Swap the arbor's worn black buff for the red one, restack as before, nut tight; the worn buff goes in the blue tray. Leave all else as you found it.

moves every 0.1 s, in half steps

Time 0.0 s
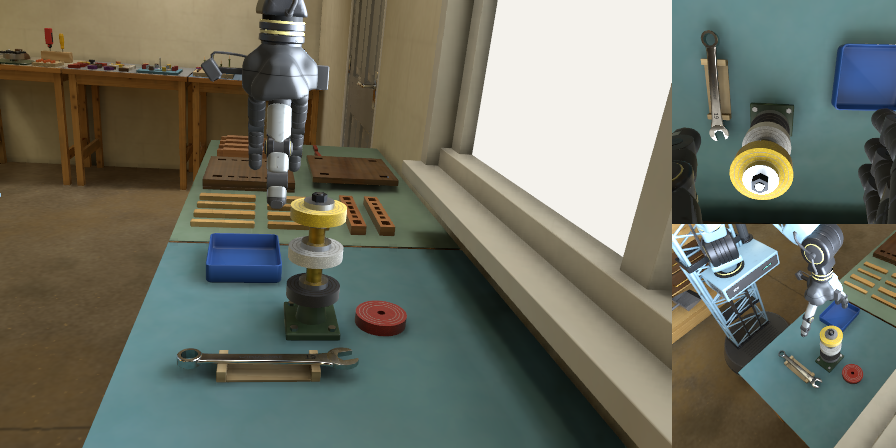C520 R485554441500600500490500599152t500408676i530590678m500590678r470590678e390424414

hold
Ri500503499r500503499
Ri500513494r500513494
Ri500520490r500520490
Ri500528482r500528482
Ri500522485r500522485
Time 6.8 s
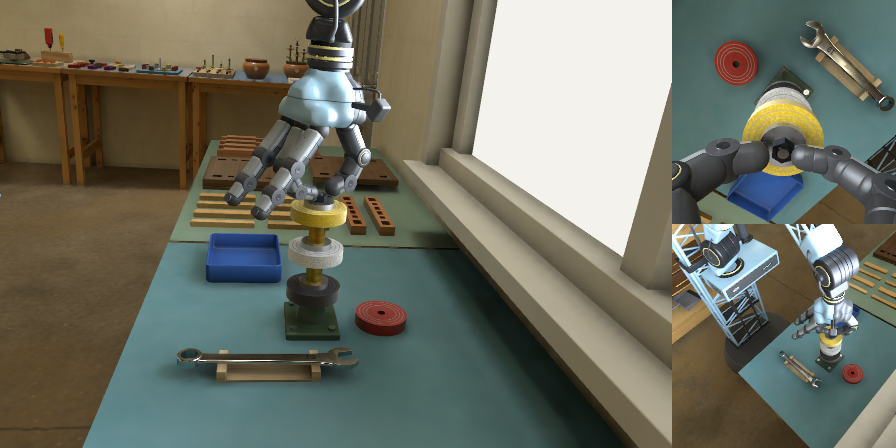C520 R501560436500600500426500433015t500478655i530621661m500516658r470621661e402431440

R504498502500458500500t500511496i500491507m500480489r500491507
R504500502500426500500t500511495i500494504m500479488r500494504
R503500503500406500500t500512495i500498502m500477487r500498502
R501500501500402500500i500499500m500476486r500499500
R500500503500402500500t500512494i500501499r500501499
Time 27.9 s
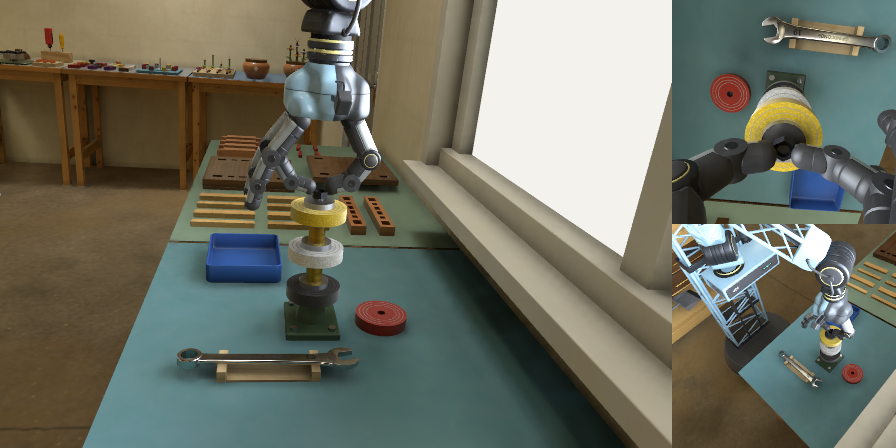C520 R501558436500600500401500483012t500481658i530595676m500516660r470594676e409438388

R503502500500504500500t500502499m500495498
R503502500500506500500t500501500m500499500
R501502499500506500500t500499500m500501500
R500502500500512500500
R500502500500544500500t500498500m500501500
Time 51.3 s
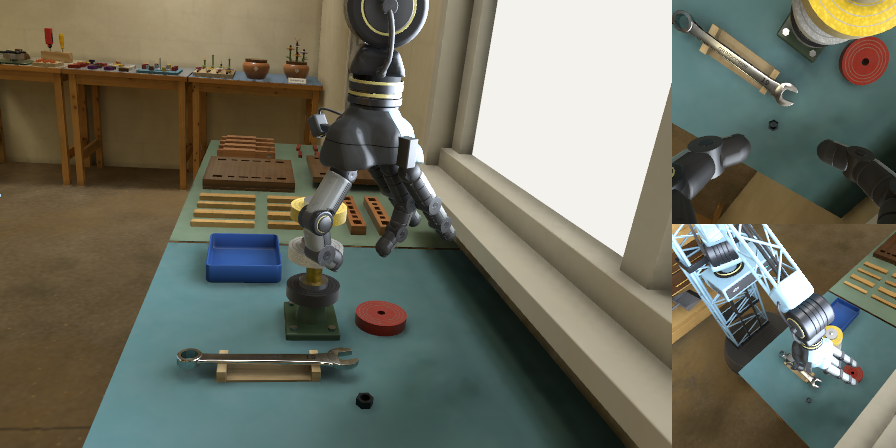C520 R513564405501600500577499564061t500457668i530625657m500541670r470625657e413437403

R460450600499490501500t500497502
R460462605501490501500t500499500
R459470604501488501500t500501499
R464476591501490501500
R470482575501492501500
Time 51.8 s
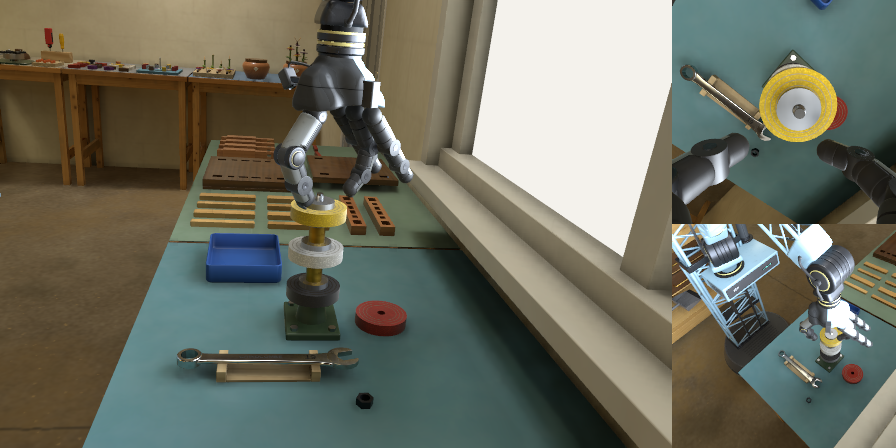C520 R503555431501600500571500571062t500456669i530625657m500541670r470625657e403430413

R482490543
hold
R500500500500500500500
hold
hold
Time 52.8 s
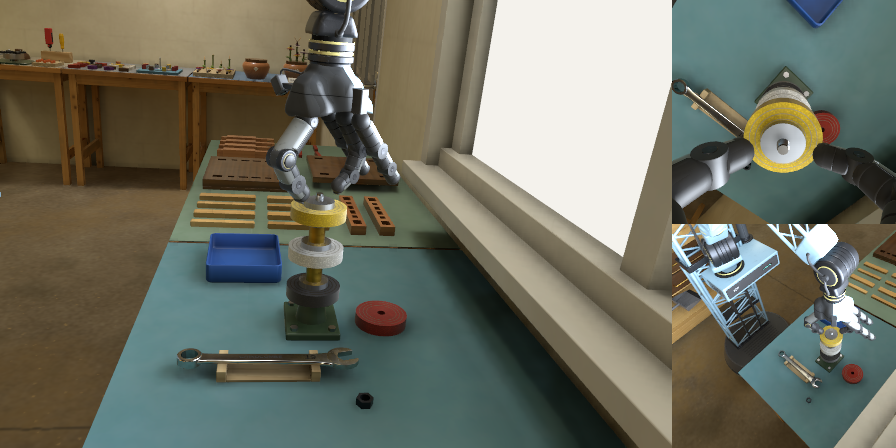C520 R501559436500600500570500572050t500462660i530625657m500535662r470625657e404431415

R500516500t500501498
R500510500t500499505i500499501m500497499r500499501
Rt500498503i500500499m500500499r500499500
Rt500500501m500499499
Rt500501497m500501500r500501499
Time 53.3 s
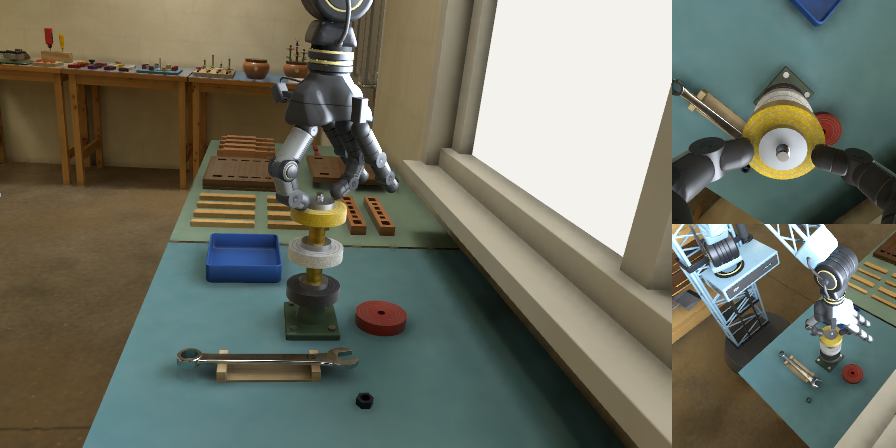C520 R501561436500600500570500572049t500462661i530622659m500534660r470621660e405431415

Ri500505496r500505496
Rt500504498i500504496m500497500r500504496
Rt500507499m500494500r500503497
Rt500510499m500490500
Rt500509500m500489500
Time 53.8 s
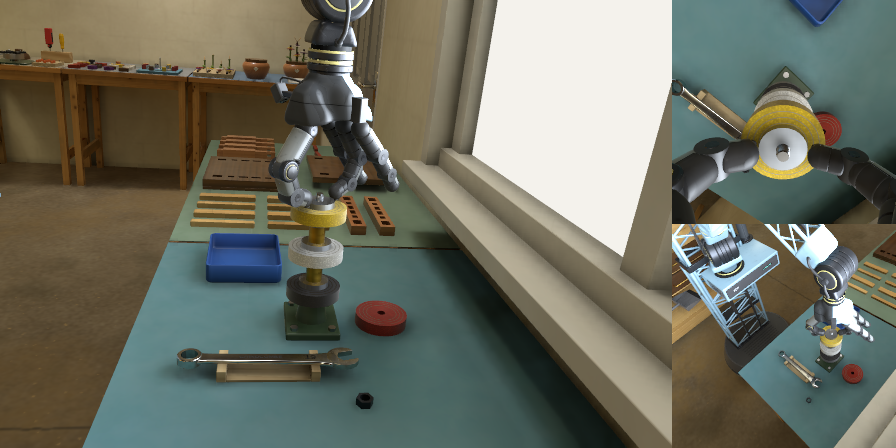C520 R501561436500600500570500572038t500468658i530620661m500529660r470624657e405431415

Rt500506500m500495500
Rt500501499m500497498
Rt500504497i500502498m500491495r500495505
Rt500507495i500498502m500486493r500493506
Rt500509495i500495504m500485493r500493506
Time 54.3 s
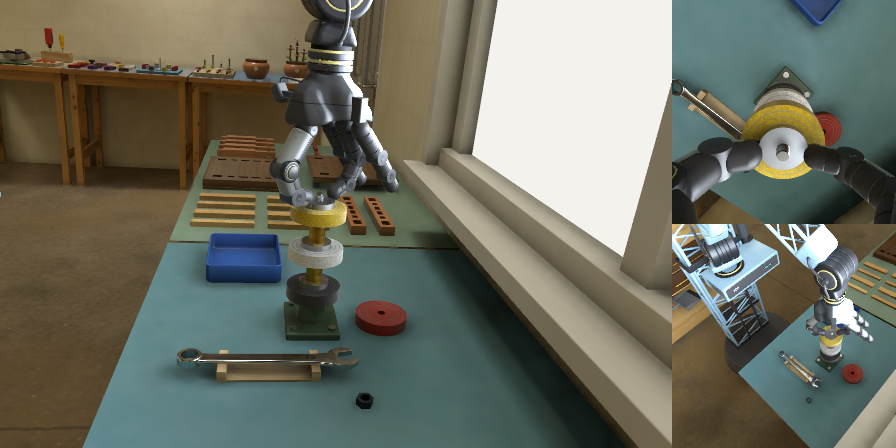C520 R501561436500600500570500572035t500469659i530618663m500527660r470621660e405431415

R499500499t500510496i500494505r500492506
Ri500493505r500492506
Ri500494504r500492506
R500498500r500492505
R500496500r500492505
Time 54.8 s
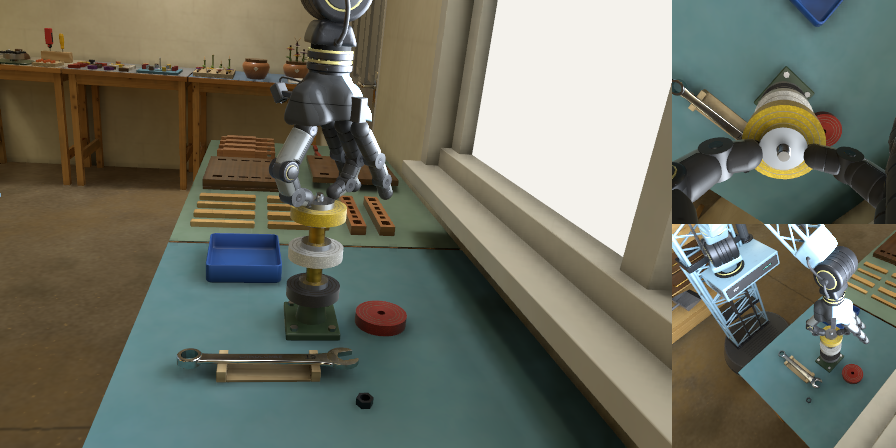C520 R501561436500600500570500572035t500469659i530606672m500527660r470610669e405431415

R500494500i500502498r500492505
R500492500r500492505
R500486500
R500474500
R500466500
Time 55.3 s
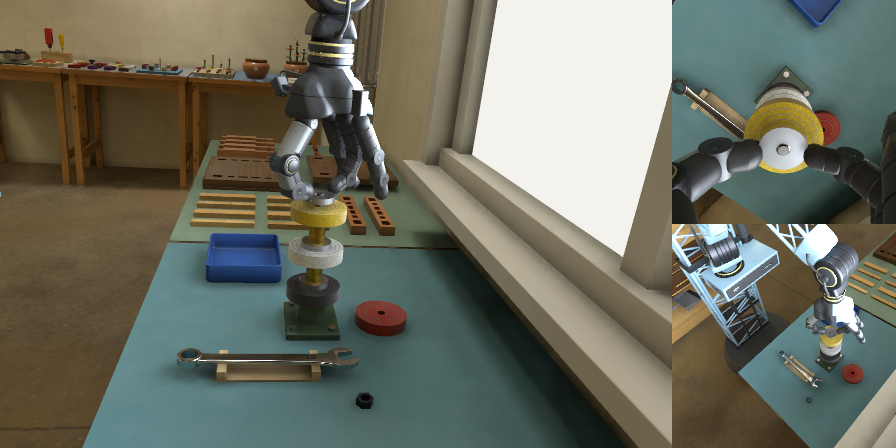C520 R501558436500600500570500572035t500469659i530602674m500527660r470600675e404430415

R501464499
R501474499
R500486500
hold
R500500500
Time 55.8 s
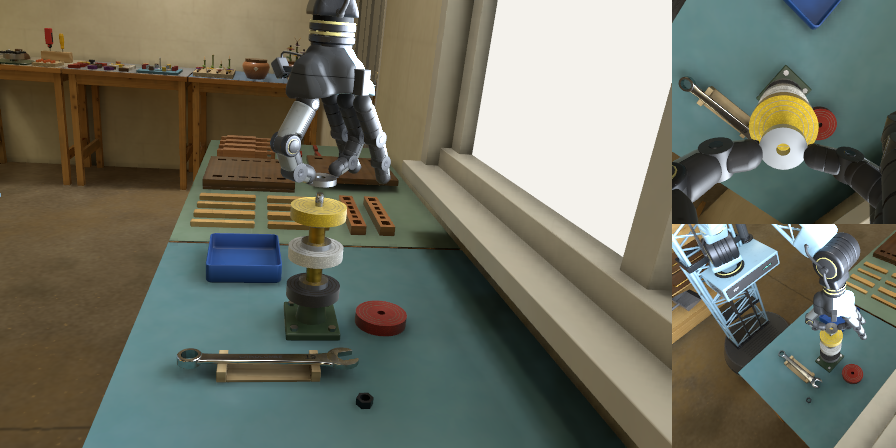C520 R501553436501600500570499572035t500469659i530602674m500527660r470599675e401429415

hold
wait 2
Ri500504498r500506496
Rr500508495
Rr500508495
Ri500503498r500508495
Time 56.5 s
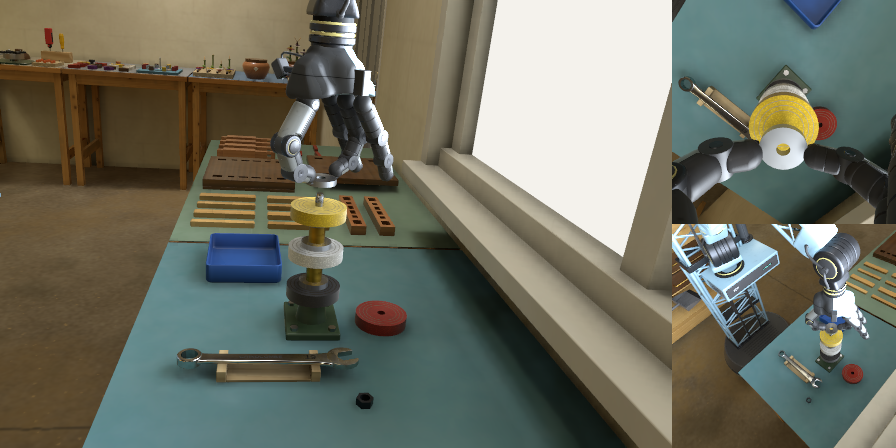C520 R501553436500600500570500572035t500469659i530605672m500527660r470607670e401429415

Ri500503498r500508495
Ri500503498r500508494
Ri500504497r500508494
hold
hold
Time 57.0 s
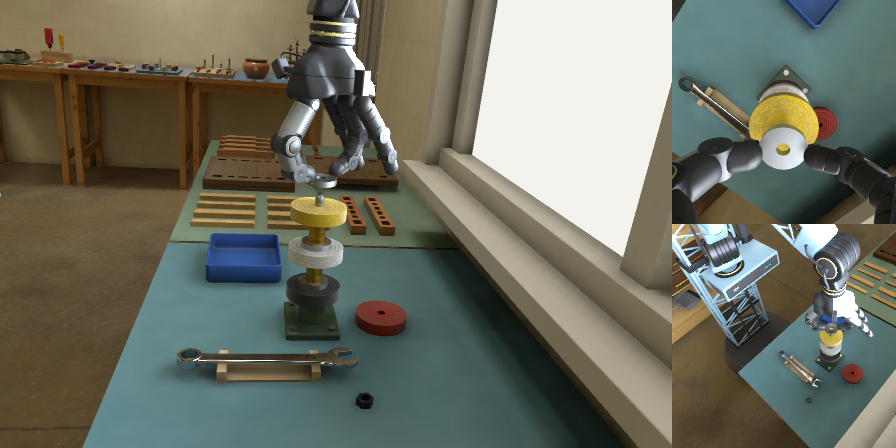C520 R501553436500600500570500572035t500469659i530610669m500527660r470617663e401429415

R502482509
R509468522
R520474552e516508509
R529500581
R536526597
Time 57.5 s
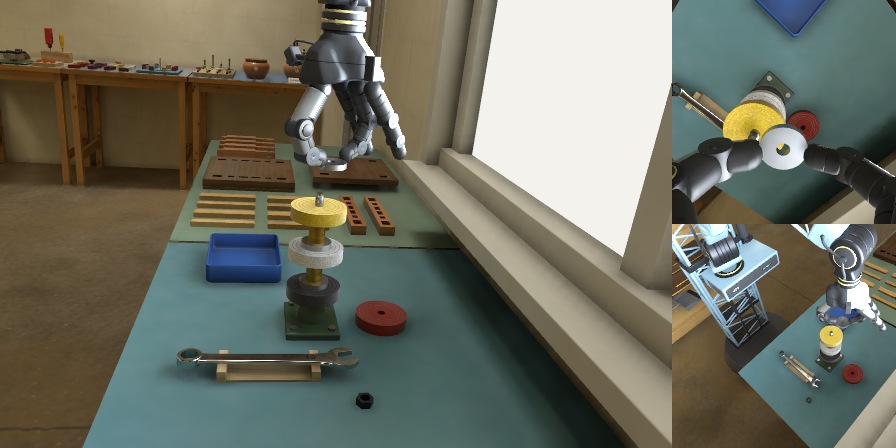C520 R506550448500600500570500572035t500469659i530610668m500527660r470618662e404430417

R535538600
R533550591
R531564582
R526578571
R521586562
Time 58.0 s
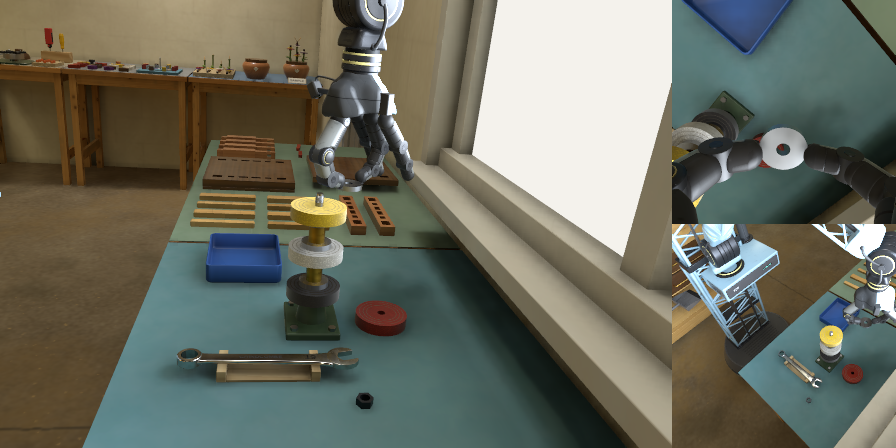C520 R514565469500600500570500572035t500469659i530610668m500527660r470618662e419441427

R513588547
R507586534
R506584524
R512588519
R512598516
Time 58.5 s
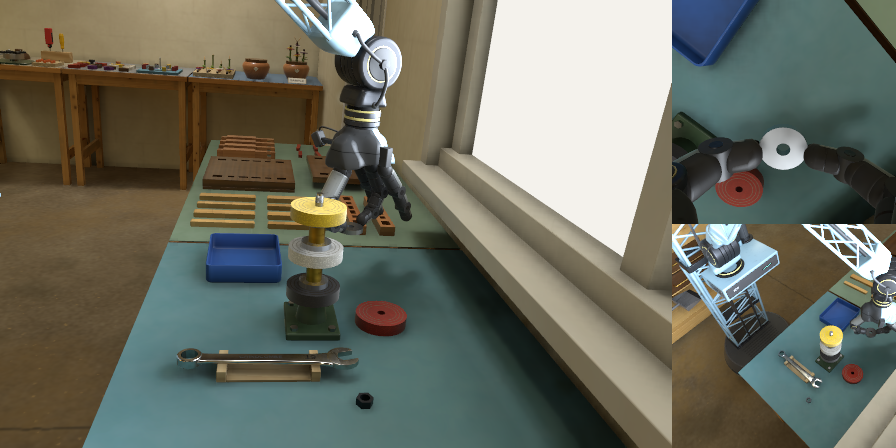C520 R516587477500600500570500572035t500469659i530610668m500527660r470618662e430452433

R506602513
R502590509500500500500
R501574504
R501550501
R499532499
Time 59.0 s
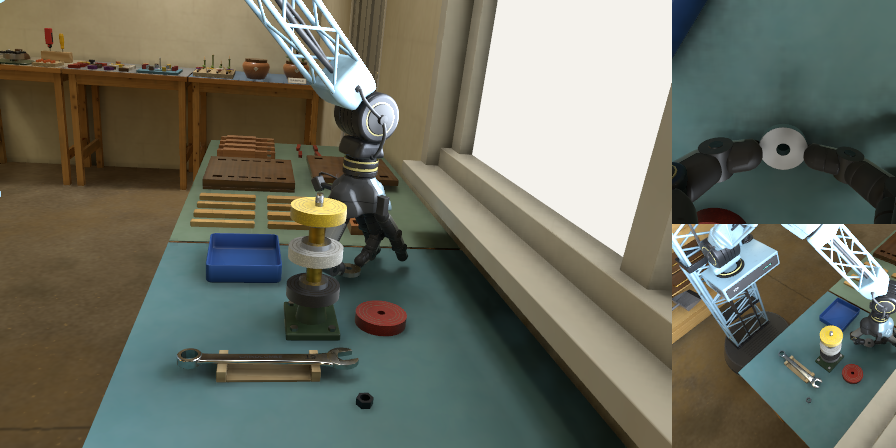C520 R517606478500600500570500572035t500469659i530610668m500527660r470618662e439463437

R499518499
R499516499
R500510500
Ri500508494r500507494
hold
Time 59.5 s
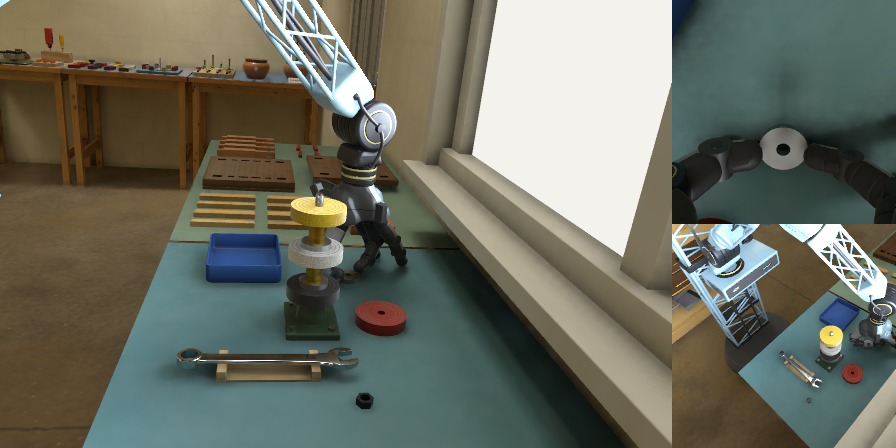C520 R517609478500600501569499572035t500469659i530614666m500527660r470621660e440464437

Ri500508494r500507494
Ri500507494
Rt500505498i500502499m500492497r500501500
Rt500500499i500496503m500499500r500497502
Rt500499500i500495504m500501500
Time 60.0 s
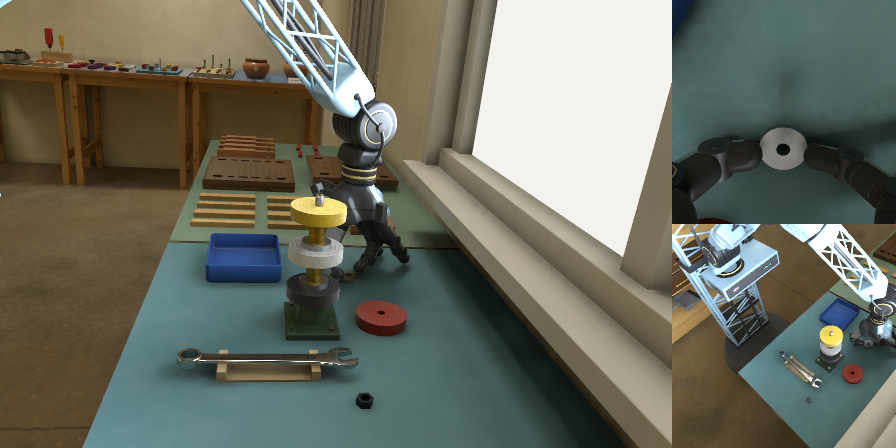C520 R517609478500600500569500572035t500469658i530619662m500527660r470623659e440464437

Rr500499500
Rt500498500m500502500r500504496
Rm500502500
Rt500495500i500501499m500506500r500507494
Rt500492504i500504497m500508503r500505496
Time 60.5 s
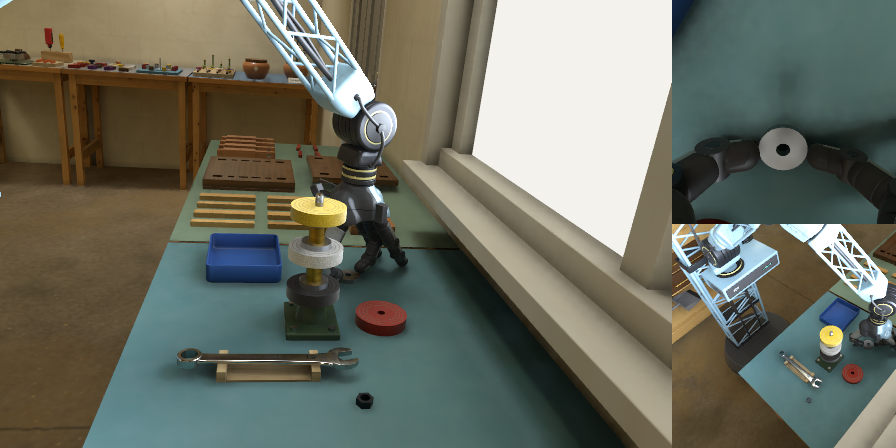C520 R517609478500600500570500572042t500466658i530617664m500531661r470621660e441464437

Rt500490509i500506495m500510508r500505496
Rt500492508i500506495m500508508r500502498
Rt500493507i500504496
Rt500496503i500503497m500505504
Rt500492503m500505503r500503498
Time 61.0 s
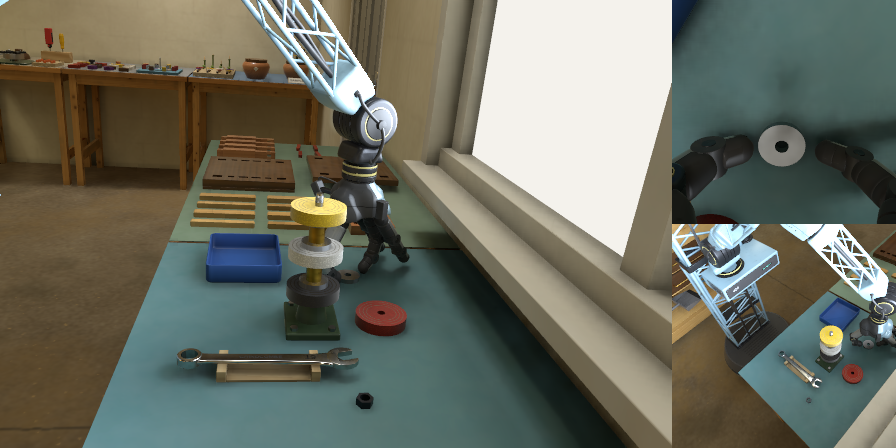C520 R517608479500600500569500572055t500461666i530623658m500539668r470622659e440464437

Rt500493500
Rt500496497m500504502r500502498
Rt500499496m500504502
Rt500501496m500505502
R497508500t500500501
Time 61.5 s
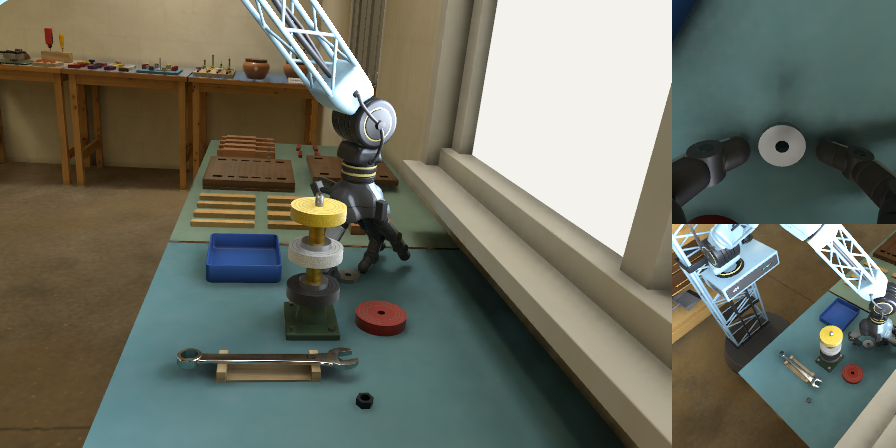C520 R517608478501600501569499572058t500458663i530624657m500539668r470625657e440463437

R497498500t500499504m500505503
R497482500
R497468500
R500458500m500499499
R500466500m500497498
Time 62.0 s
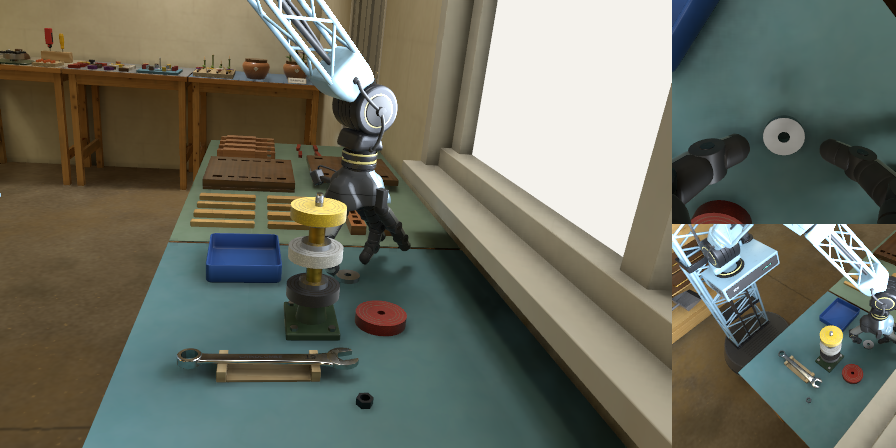C520 R517602478500600500570500572063t500456667i530624657m500543671r470625657e438460437

R500482500
hold
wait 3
Rt500493505m500506504
Rt500477511m500522510
Rt500465511m500536510
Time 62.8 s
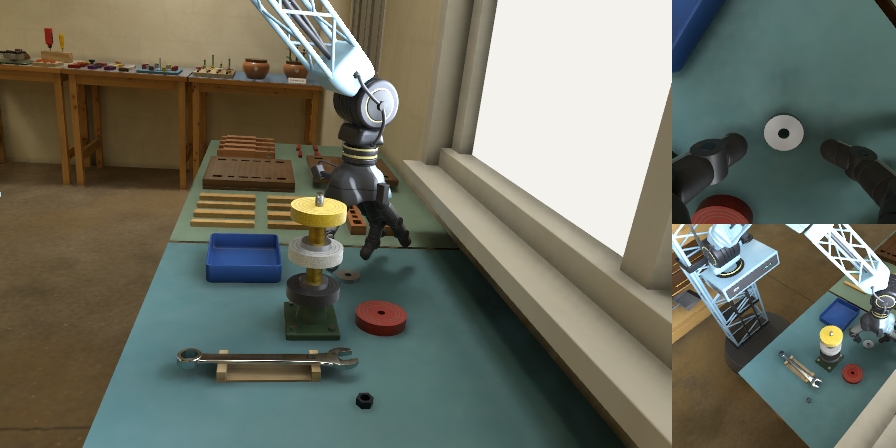C520 R517600478500600500570500572075t500450672i530624657m500548674r470625657e437459436

Rt500458505m500536506
Rm500529500
Rm500516498
Rt500493498
hold
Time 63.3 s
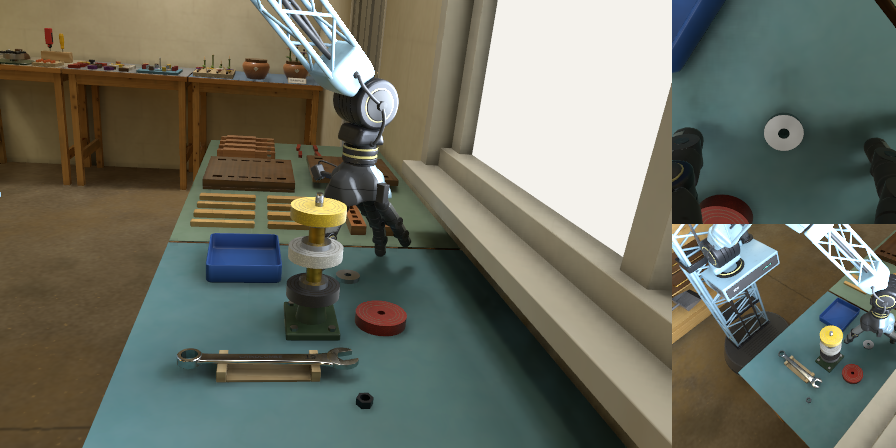C520 R517600478500600500570500572152t500409677i530624657m500590679r470625657e437459436

R500494500t500500499m500499500
R501468499t500504499m500495499
R500438497t500508500m500492500
R493410493499500499500t500510499m500490499
R488400489497500497500t500510500m500490500
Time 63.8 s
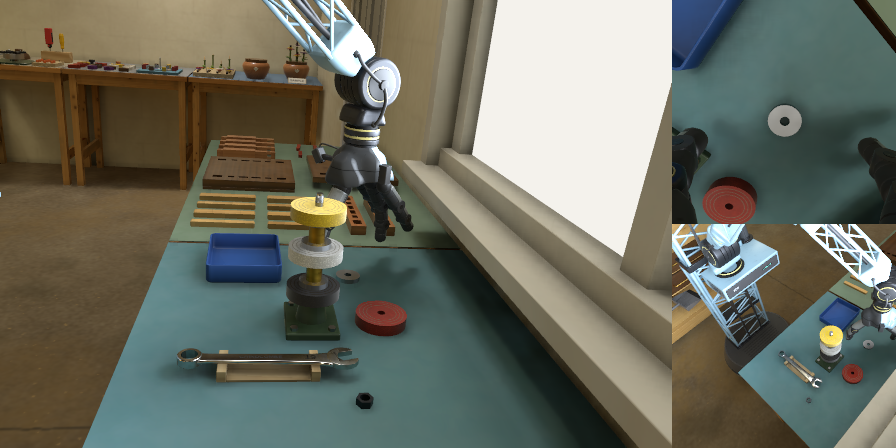C520 R516590478500600500569500572143t500416676i530624657m500582678r470625657e432454435

R489402485496500496500t500509500m500489500
R493410480496500496500t500507500m500490500
R494414473493500495500t500506500m500489500
R489412464491500492500t500506499m500489500
R482412449487500488500t500507499m500489500
